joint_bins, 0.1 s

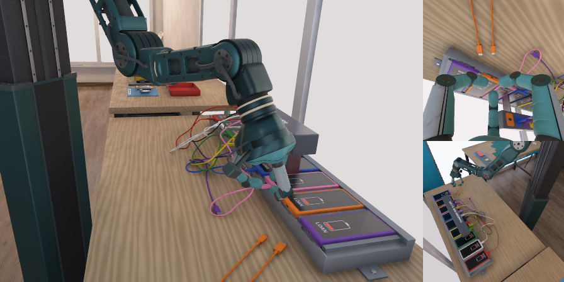R joints 25 32 69 0 -68 -146, 584 -176 120, 13 33 -93, -63 76 18, 22, tips 0 -19 137, 17 10 136, -17 10 136. Torso joints 787. Base. Camera 631 -717 412, -27 89 -36, 95 30 4

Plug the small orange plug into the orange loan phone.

128 127 127 128 130 128 39 128 128 128 128 128 128 128 128 128 121 128 128 128
